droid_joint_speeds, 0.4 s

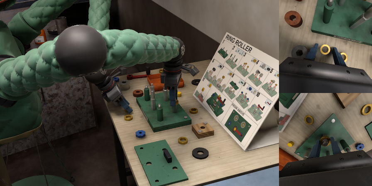R joints -42 126 37 117 109 -70 -101, 674 -357 74, 0 0 -100, -53 -85 0, 32. L joints 126 -7 -116 122 -103 65 129, 519 -232 19, 53 -2 -85, -4 -100 -1, 48. Torso joints 456. Camera 254 -1399 700, 23 86 -46, 95 -30 -8

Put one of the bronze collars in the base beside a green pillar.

[-0.10, 0.01, -0.05, 0.01, -0.11, 0.12, 0.04, 1.00, 0.01, -0.01, -0.02, 0.00, 0.00, -0.02, 0.01, 0.56, 0.000]
